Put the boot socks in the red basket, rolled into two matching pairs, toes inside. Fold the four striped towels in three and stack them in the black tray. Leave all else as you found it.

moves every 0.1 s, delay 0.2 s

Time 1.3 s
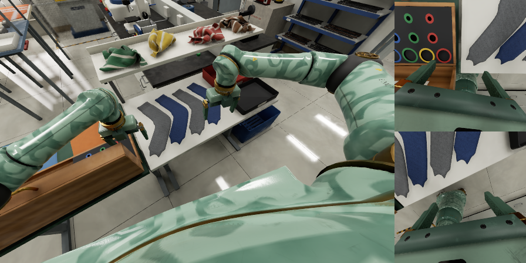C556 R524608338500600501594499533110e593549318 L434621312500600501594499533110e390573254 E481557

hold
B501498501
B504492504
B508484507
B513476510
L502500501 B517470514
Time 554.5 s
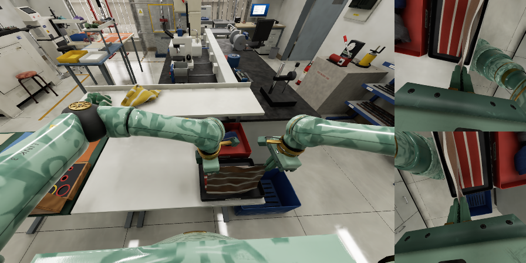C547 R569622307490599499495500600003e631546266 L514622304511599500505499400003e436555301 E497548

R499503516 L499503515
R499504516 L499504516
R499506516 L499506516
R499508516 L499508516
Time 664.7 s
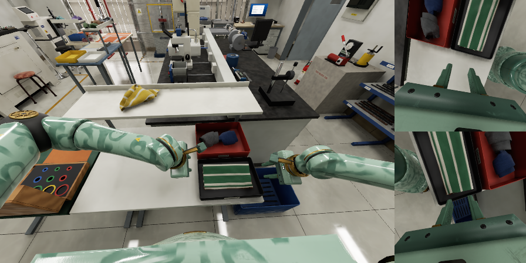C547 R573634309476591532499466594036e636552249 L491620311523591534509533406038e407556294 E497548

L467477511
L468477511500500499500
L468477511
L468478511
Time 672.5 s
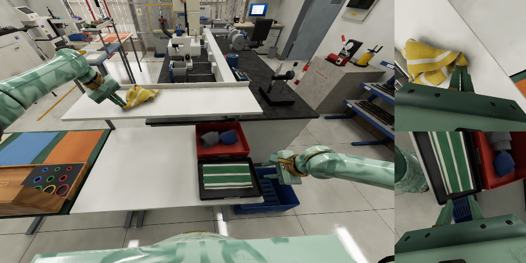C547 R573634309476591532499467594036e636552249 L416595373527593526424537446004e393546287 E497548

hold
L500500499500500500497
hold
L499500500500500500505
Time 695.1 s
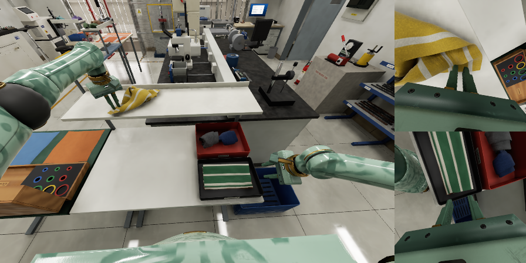C547 R573634309476591532499466594036e636552249 L406597372497600503430500429005e412542298 E497548

hold
hold
L500499500
hold
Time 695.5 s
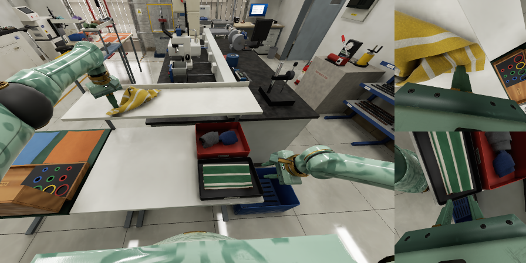C547 R573634309476591532499466594036e636552249 L406597372498600502430500429000e413542298 E497548

hold
hold
L500499499500500500510
L500498499500499500509
L499496499500498500500
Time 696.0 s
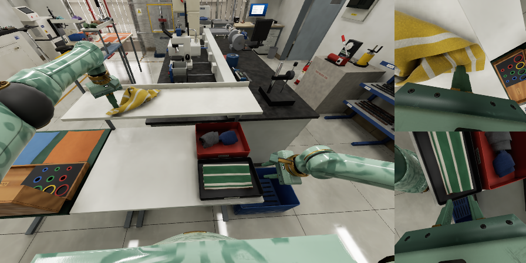C547 R573634309476591532499467594036e636552249 L406597372498600502430500429000e413542298 E497548

L499494499500497500507
L498494498500494499500
L498495496500491498514
L497497495500488498500
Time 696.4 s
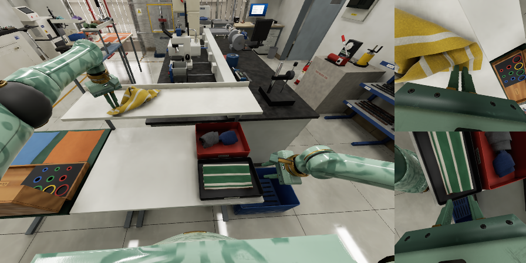C547 R573634309476591532499467594036e636552249 L406596371497600502432500427012e413541298 E497548

L497498494499486498509
L496498494499484498500
L497498494499485498505
L497500494499488498500e492496496
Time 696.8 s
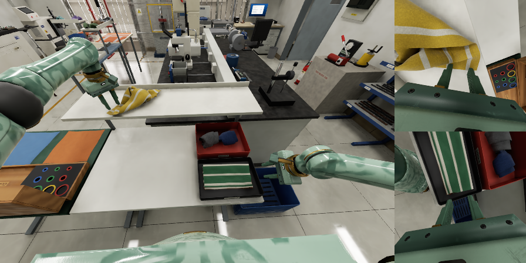C547 R573634309476591532499466594036e636552249 L405594369500600501447501415035e409541296 E497548

L497501495499491499500
L498502497500495499500
L499503498
L499502498
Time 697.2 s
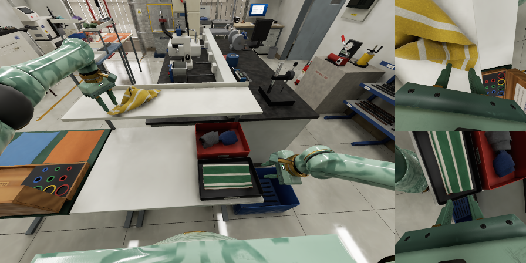C547 R573634309476591532499466594036e636552249 L404594368502600500461501408040e406540295 E497548

L500501499
L500501499
hold
hold
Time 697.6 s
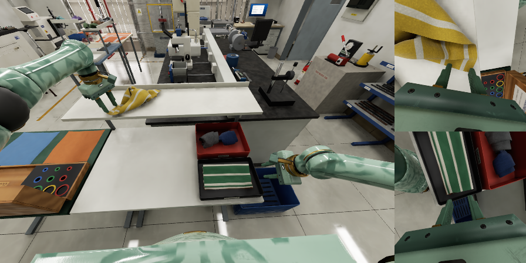C547 R573634309476591532499467594036e636552249 L403596367503600500463501407040e405540295 E497548

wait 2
L501500500500501500500
L501502500500503501500
L501503499500504501500
L501502499500503500500
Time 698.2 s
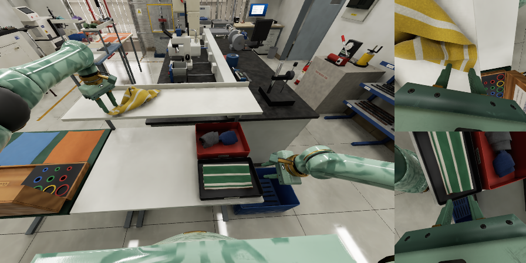C547 R573634309476591532499466594036e636552249 L403596367503600500462501408040e405541295 E497548

L501501499500502500500
hold
L500500500
hold
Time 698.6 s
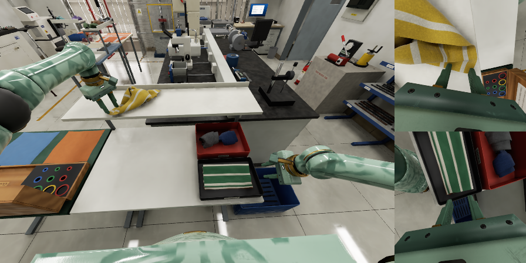C547 R573634309476591532499466594036e636552249 L404597367502600500458501409040e405541294 E497548

hold
L500501499
hold
L500502500
L500502500
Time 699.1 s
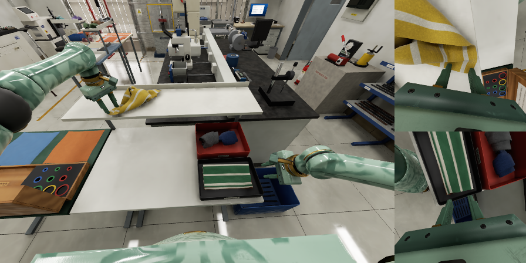C547 R573634309476591532499467594036e636552249 L404597367502600500458501409040e405541295 E497548

hold
hold
L500501499500500500496
hold
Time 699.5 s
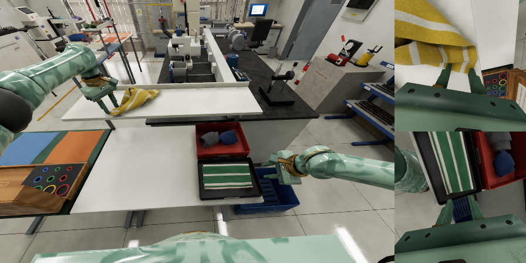C547 R573634309476591532499466594036e636552249 L404598367502600500458501409040e405542295 E497548

hold
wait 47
L500501500500500500495
hold
hold
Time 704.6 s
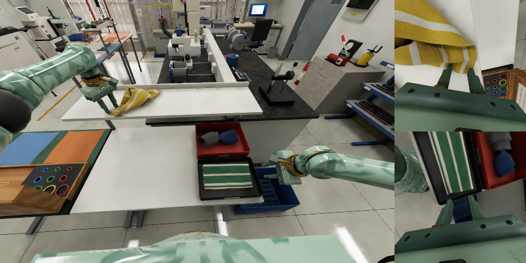C547 R573634309476591532499466594036e636552249 L404598367502600500458501409032e405542294 E497548

hold
L499501499499500500495
hold
L500501500500500500500
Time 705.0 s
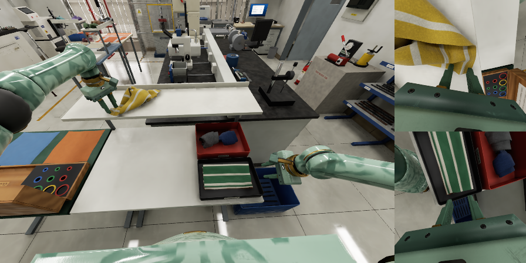C547 R573634309476591532499466594036e636552249 L404598367502600500458501409026e405542295 E497548

hold
hold
hold
hold
hold
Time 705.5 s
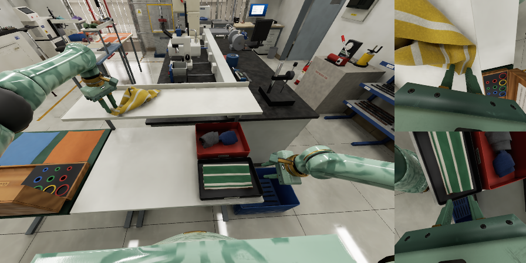C547 R573634309476591532499466594036e636552249 L404598367502600500458501409026e405542295 E497548

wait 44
L500501499500500500493
hold
hold
hold
hold
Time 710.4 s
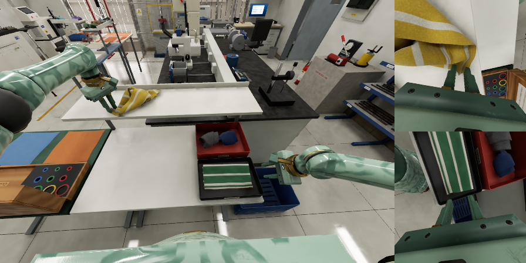C547 R573634309476591532499466594036e636552249 L404598367502600500458501409019e405542295 E497548

hold
L499501500500500500493
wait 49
L500500499500500500494
L500500499500500500494
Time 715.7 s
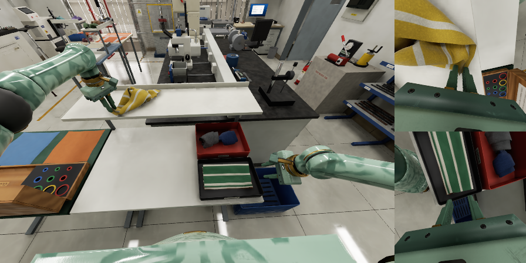C547 R573634309476591532499466594036e636552249 L404598367502600500458501409012e405542295 E497548

L499500500500500500495
hold
hold
L500500499
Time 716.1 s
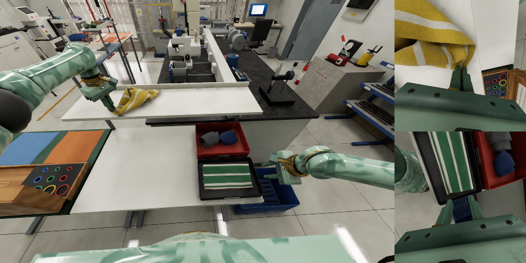C547 R573634309476591532499466594036e636552249 L404597367502600500458501409003e405542295 E497548

hold
hold
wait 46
R499498500500500501500 L501497499
R497495500 L501493499501499500500
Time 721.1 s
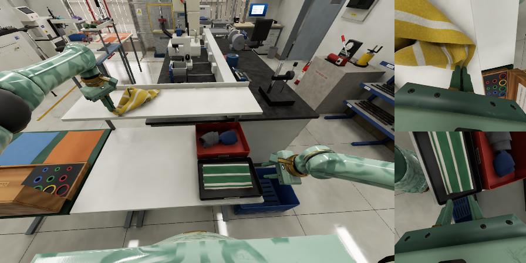C547 R573634309476591532499466594036e636552249 L404598367502600500458501409003e405542294 E497548

R494490501499500503500 L502486498502497499500
R492487501499499504503 L502481498503496499500
R491485502499499505500 L502478498504496499500
R490484503499499505500 L503477497504496498500
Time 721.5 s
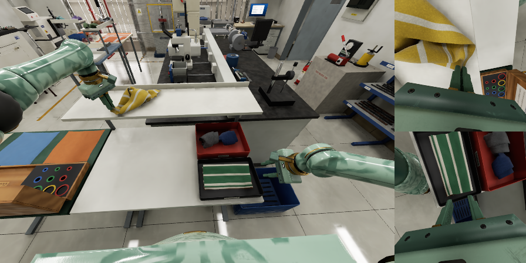C547 R572631309473591531500467595036e636552249 L404594366503600502460503408003e402540293 E497548

R490484503498500505500 L503477497504495498500
R489484502498499505500 L503477497504495498500
R489484502499499506500 L504477497504495499500
R489485502499499506503 L505477496504495499500
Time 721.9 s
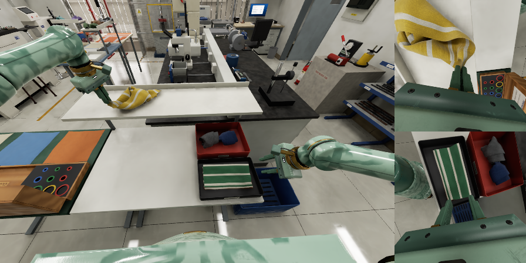C547 R567624310465589529502470595039e636550249 L406583365505599509468510406003e395535288 E497548

R488485502498500507500e500500501 L507476494504495498500e489486490
R487485502498499507500e500498503 L509476492504495498500
R486485502498499508500 L510477491504496498500
R486485502498499508500 L511477491504496498500
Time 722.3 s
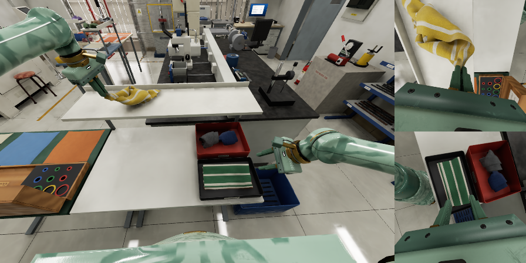C547 R562618311458587527504472596042e636550249 L408574363506599515474516405003e392531285 E497548

R485486502498499508500 L512477491504495499500
R485485502498499508500 L512476491504495499500
R486485502498499508500 L511477491504495498500
R486485501498499509503 L512476491504495498500
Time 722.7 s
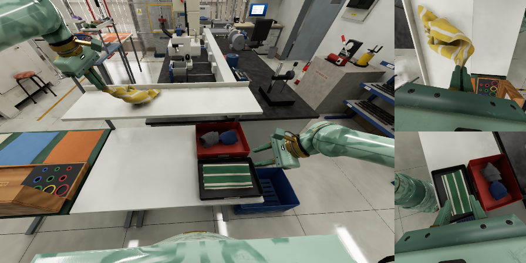C547 R556612312448582524505475597042e636549251 L413564360506597522481522404003e388526281 E497548

R485486501498499509500 L512477491504495498500
R486486502498499508500 L512478490504496498500
R486486502498499508500 L514481488504496499500
R485487501498499508500 L515484486503496499500
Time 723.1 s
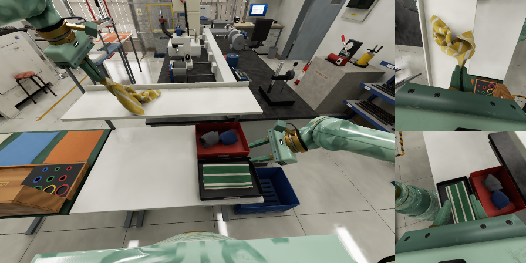C547 R550606313438575521507479597045e635549253 L418555356507596528489529405003e385522277 E497548

R485489500498500508500 L517487484503496499500
R486489501498500508500 L518489483503497499500
R486489501498499509500 L519490482503497499500
R485489501497499509500 L519491482502497498500e498489492
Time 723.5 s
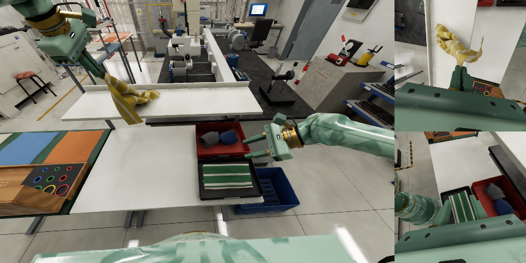C547 R544601314429568518508483598045e635550255 L424548350506594533495534406003e383518274 E497548

R485490501497499508500 L518490482502497498500e499489493
R486489500498499508500 L518490483503497499500
R486489500498499509500 L519490482503497499500
R486489501498499509500 L519490482502496499500
